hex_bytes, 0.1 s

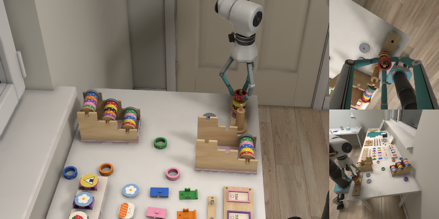R 228 1006 1284, 0 100 0, 99 0 -13, 36, tips 0 -22 198, 22 13 199, -22 13 199. Base. Camera 1115, -1 64 77, 100 2 0

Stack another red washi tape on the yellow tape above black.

7FD7FF808800800800E0E800800800800800800800800800800800800
